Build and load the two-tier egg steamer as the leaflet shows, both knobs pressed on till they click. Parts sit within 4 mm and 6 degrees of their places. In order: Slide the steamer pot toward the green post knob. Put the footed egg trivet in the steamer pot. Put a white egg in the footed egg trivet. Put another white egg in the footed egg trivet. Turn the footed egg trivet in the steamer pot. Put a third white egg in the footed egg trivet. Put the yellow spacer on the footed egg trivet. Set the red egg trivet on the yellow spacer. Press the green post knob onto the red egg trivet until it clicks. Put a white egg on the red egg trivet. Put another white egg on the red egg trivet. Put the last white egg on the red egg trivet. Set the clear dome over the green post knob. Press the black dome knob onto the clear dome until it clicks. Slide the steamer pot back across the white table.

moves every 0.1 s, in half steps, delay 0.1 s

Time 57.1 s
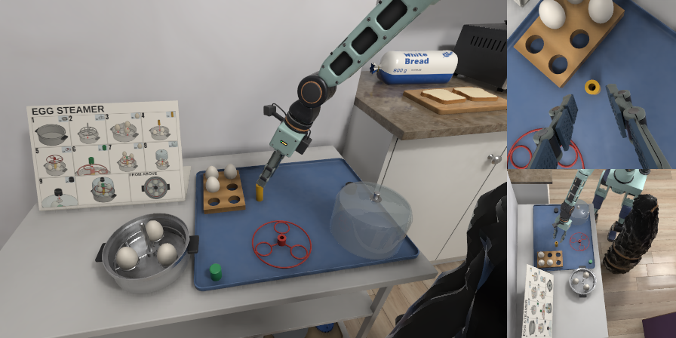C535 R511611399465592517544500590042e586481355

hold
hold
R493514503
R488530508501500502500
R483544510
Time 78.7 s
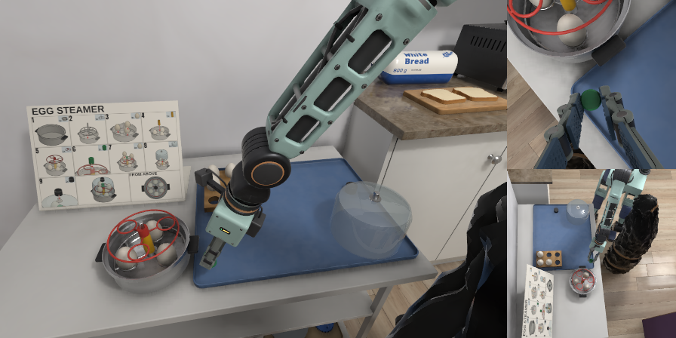C535 R479613337463592512530500595024e560480318

R438420513500498500500
R423434515
R413448520
R407462527
R403474534501498502500
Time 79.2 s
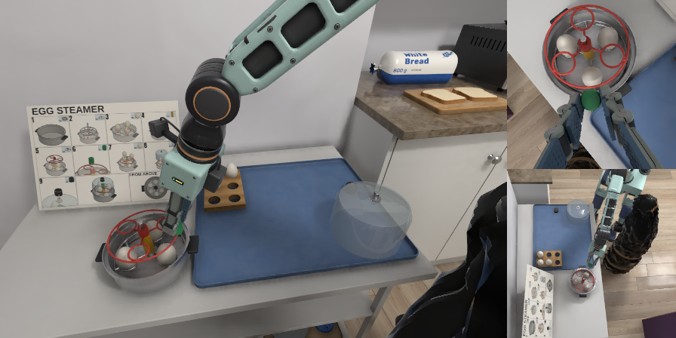C535 R459591341464593511529500596024e558484323

R406484535
R428498531
R451510523
R475508512
hold
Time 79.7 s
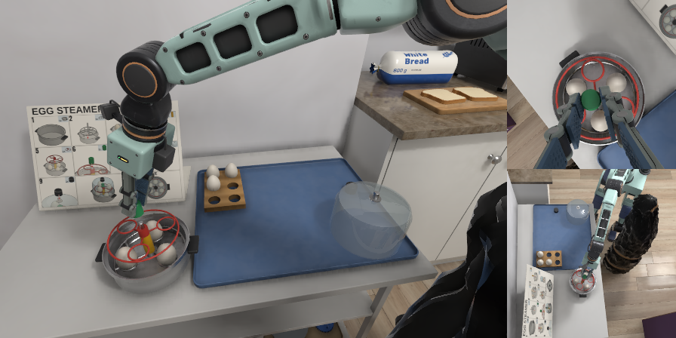C535 R441590349464593511529500596024e550503324

hold
hold
R508518498
R514532496501500502500
R510530498
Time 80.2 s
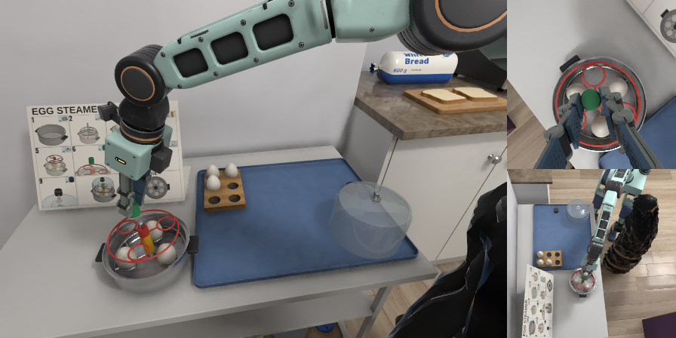C535 R440592349463592511529500596024e549504324

R504520500
R500518500
R500518500
R500520500
R500528500
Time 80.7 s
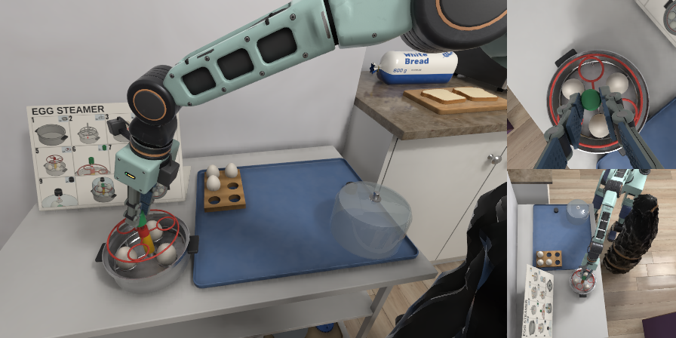C535 R442597349462592512529500596024e550503324

hold
hold
hold
hold
R502508499
R502514499
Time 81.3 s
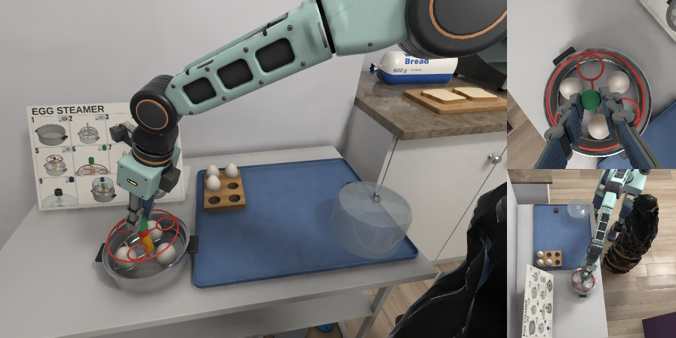C535 R442600349462592512529500596024e549505324

R504522500
R504528500
hold
hold
R504536498
